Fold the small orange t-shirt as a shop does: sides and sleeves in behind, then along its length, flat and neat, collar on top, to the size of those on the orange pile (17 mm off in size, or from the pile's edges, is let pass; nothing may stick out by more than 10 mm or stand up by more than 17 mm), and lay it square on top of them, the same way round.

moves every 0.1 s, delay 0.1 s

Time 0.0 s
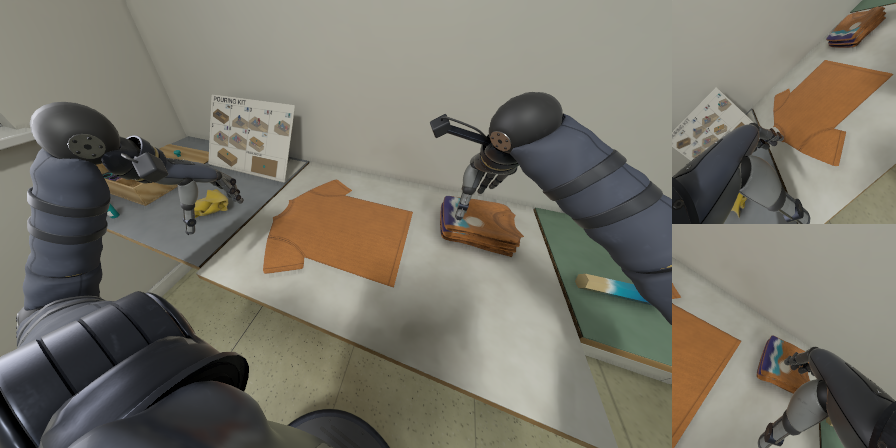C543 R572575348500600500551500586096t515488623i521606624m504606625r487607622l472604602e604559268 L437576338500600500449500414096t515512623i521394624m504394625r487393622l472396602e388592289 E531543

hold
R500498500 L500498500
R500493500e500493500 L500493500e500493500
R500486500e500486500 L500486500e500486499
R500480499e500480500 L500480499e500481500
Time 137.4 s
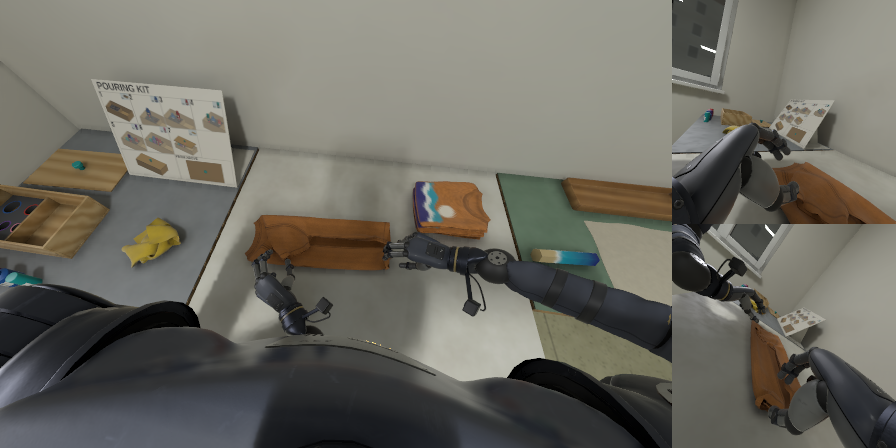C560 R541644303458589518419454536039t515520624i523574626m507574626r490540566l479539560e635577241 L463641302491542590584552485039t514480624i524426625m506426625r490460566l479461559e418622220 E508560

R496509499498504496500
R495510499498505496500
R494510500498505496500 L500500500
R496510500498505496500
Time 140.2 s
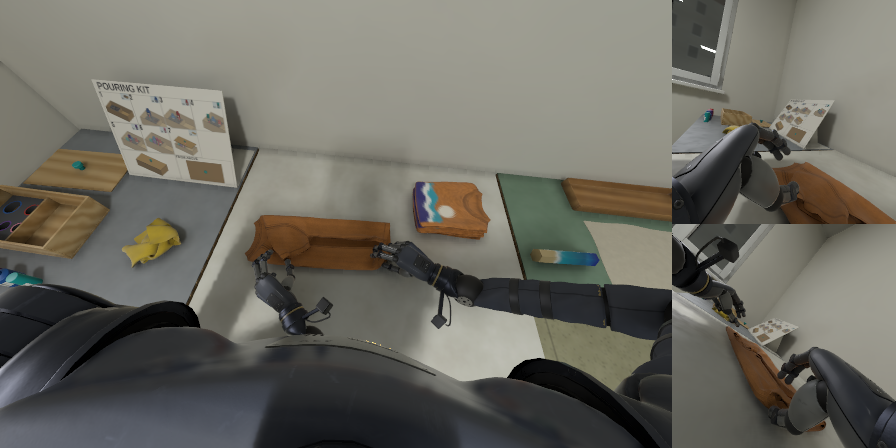C560 R533651306440570538441429538039t515520624i523574626m507574626r490540566l479539560e629580257 L463641301491542590584552485039t514480624i524426625m506426625r490460566l479461559e418622220 E508560

hold
hold
R500501500t500502500i500498500m500498500
Rt500505499i500497499m500497499
R501502500t500504500i500496500m500496500
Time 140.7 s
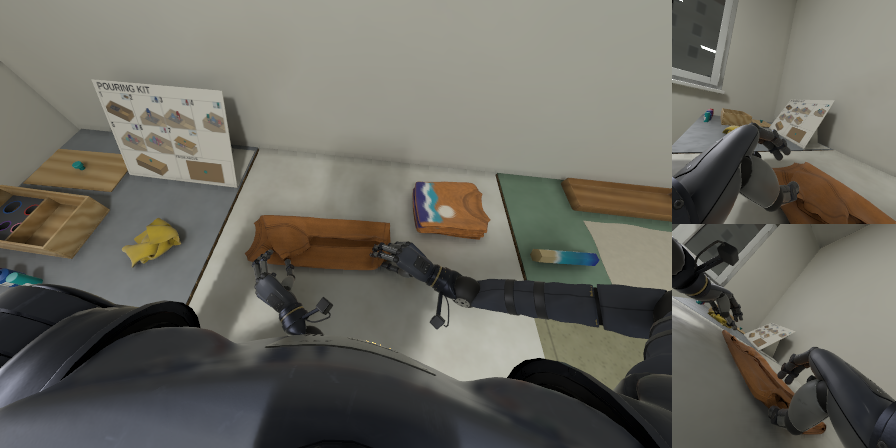C560 R533651306437567540444426536039t515520624i523574626m507573626r490540566l479539560e628581258 L463641302491542590584552485039t514480624i524426625m506426625r490460566l479461559e418622220 E508560

R501502500499501499500t500504500i500498500m500498500r500500499
R501502499t501508499i500496500m500496499r500500497l500501498
R501501499t500503500i500495500m500495500r500499500l500501500
R501501499t500503500i500495500r500500501
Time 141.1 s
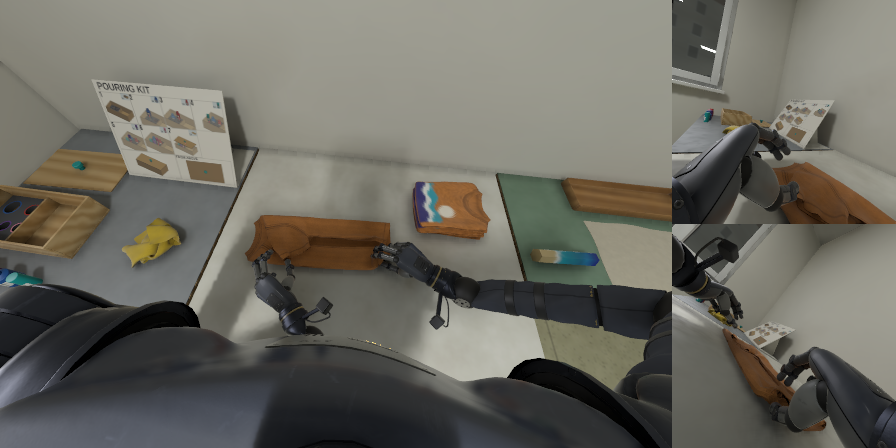C560 R533652306438568540443427537029t515525624i523570625m507570625r490540565l479539559e628582258 L463641301491542590584552485039t514480624i524426625m506426625r490460566l479461559e418622220 E508560

R501502500500501500500i500499500m500499500r500500501l500500501
R501502500t500509499i500496499m500496499r500501498l500500498
R501502499t501515496i499493498m499493497r500500497
R501502499500500499500t501515496i499492498r500500497l501500497
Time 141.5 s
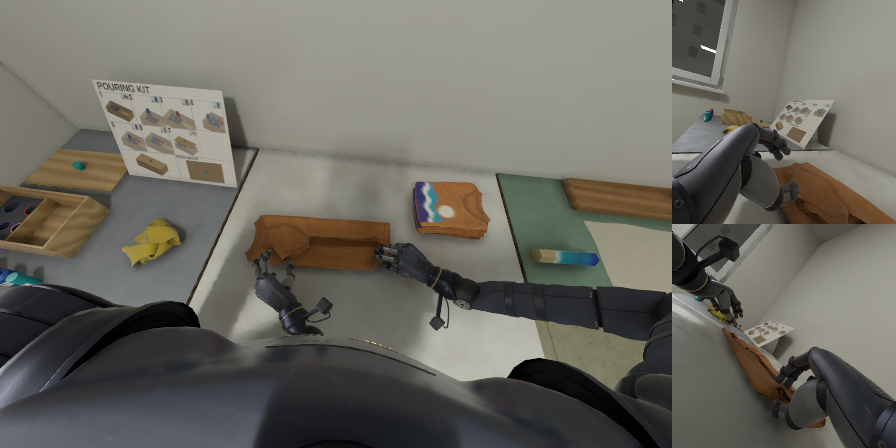C560 R533652306439568540444426538021t515529624i523566625m507565625r490540565l479540559e628582257 L463641301491542590584552485039t514480624i524426625m506426625r490460566l479461559e418622220 E508560

R501501500499501499500t501511496i499493498m500494498r500500497l501501498
R501501500i500496499r500500497l501501498
R501502499m500497500r500500497l500500498
Rt501505499i500496500m500497500r500500497l500500498
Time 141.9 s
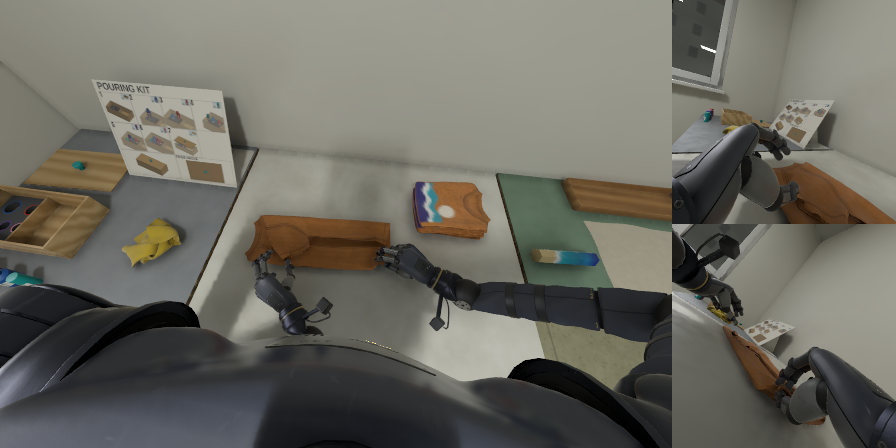C560 R534653306440569540443427539002t516542621i523559623m506559623r490540562l479540556e628582257 L463641302491542590584552485039t514480624i524426625m506426625r490460566l479461559e418622220 E508560

R501501499500501499500m500496499l500500498
R501502499t501507498i499495499r500501497l500501498
Rt501508498i499494499m499495499l500501498
R500501500i499494498l500501498
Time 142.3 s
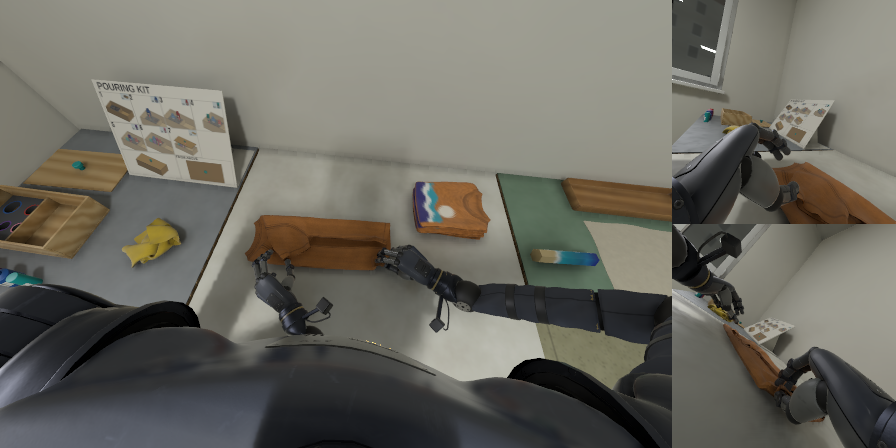C560 R535654306441569541443428539001t516541621i523558624m507558623r490541558l478541553e628582256 L463641302491542590584552485039t514480624i524426625m506426625r490460566l479461559e418622220 E508560

Rr500501499
Rt501510497i499493498m500494498
Rr499501499
Rr499501499
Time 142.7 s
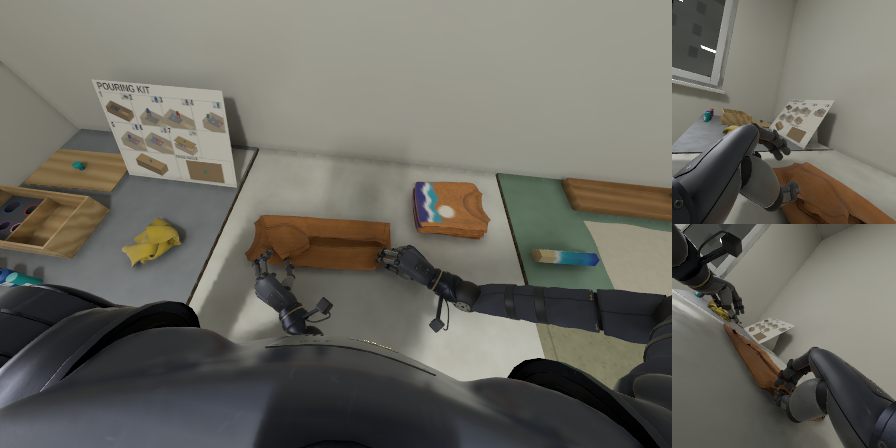C560 R535654306441569541443428539001t516541623i523558625m506556624r490542556l478542551e628582256 L463641302491542590584552485039t514480624i524426625m506426625r490460566l479461559e418622220 E508560

Rt501511496i499492498m500494498
Rr500501499
Ri499492497
Rt501512495m500493497 Lt500504501i500495501m500498501r500500501
Ri499492497 Lt500513502i499485502m500490502r500501514l501501504
Lt500524501i498478501m499479502r498489539l501499526
Lt501526499i497474498m498476501r497456553l497476546
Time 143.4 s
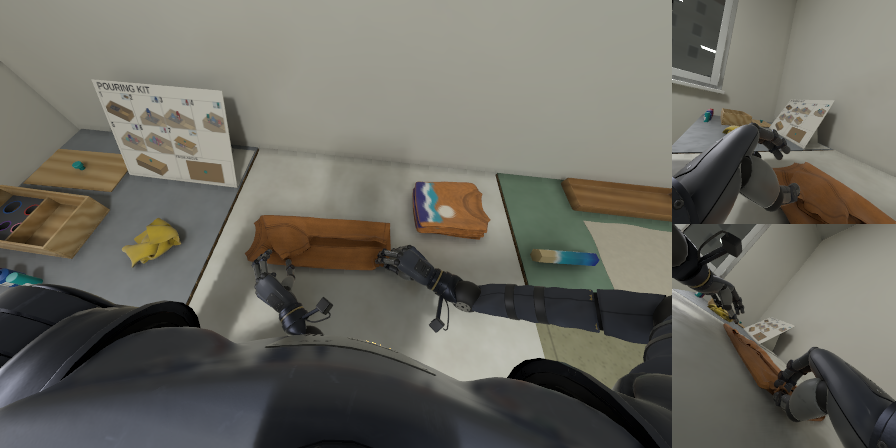C560 R535654306441569541443428539000t516541623i523557625m507555625r490543556l478542551e628582256 L463641302491542590584552485048t514485625i524421626m506423626r490461569l479462560e418622220 E508560

Lt501520497m498477498r496439541l492441540
Lr499449517l492438518
Lr501471501l496462499
Lr501487498l500487495
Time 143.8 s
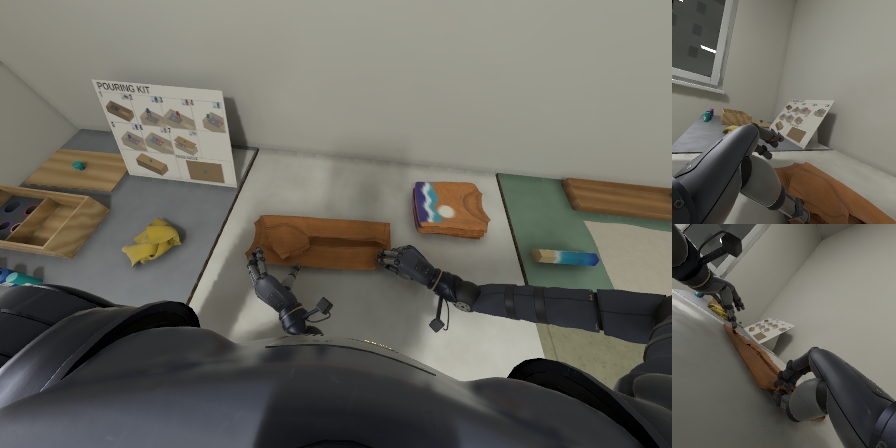C560 R535654306441569541443428539000t516541623i524557625m507555624r490543556l478542551e628582256 L463641302491542590584552485096t515511623i521395624m504396626r487406624l472412609e418622220 E508560

Lm500501500r500496499l500495497
R500499500 L501500499500502501500t500494502i500503501m500502501
R501498499 L503499499500503502500t500495501m500504500r500502500l500499500
R501497499499501499500 L506498498499505504500t500492502i500502501m500501500r500502500
